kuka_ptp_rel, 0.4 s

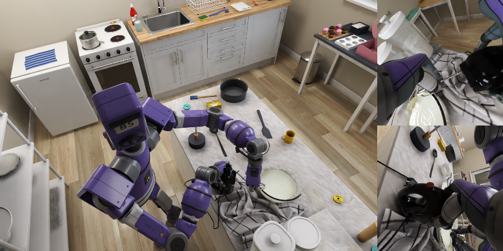R joints 64 10 -72 109 40 -66 -23, 376 176 145, 49 9 -87, -19 98 0, 77, tips 21 2 125, 22 95 127, 4 92 125, -13 92 122. L joints 75 44 -59 88 86 -78 -41, 494 172 152, -3 17 -98, -22 96 18, 0, tips 12 -40 123, 17 -51 126, 4 -56 123, -14 -56 121. Torso joints 515. Base. Camera 494 -435 1209, -29 61 -73, 93 36 -7

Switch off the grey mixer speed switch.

R: PTP_REL {A1 0.13, A2 -0.05, A3 0.09, A4 -0.29, A5 0.22, A6 0.11, A7 -0.21}
R: GRIP(61.5)
R: SET_ring({ring_x 0.0, ring_y 3.2, ring_z 0.0})
L: PTP_REL {A1 -0.32, A2 0.18, A3 0.14, A4 0.66, A5 0.55, A6 -0.16, A7 -0.56}
